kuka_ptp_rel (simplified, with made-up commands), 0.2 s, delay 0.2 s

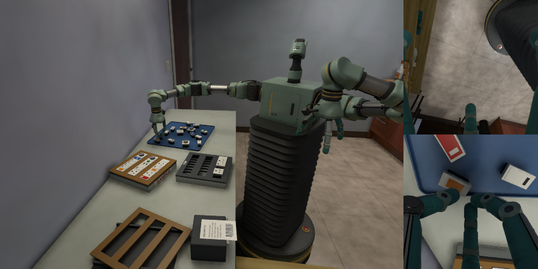R joints 88 67 -91 62 -123 106 51, 489 -593 69, 0 1 -100, -1 100 1, 11, tips 0 -25 146, 7 4 148, -7 4 148. L joints 117 58 -82 121 -114 139 -75, 356 278 295, 0 0 -100, 0 -100 0, 142, tips 0 82 147, 71 -41 147, -71 -41 147. Torso joints 324. Base. Camera 1161 496 658, -62 -65 -43, -72 70 -1

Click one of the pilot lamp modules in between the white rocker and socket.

R: PTP_REL {A1 -0.10, A2 -0.12, A3 0.00, A4 -0.28, A5 0.08, A6 -0.13, A7 -0.10}
R: GRIP(9.9)
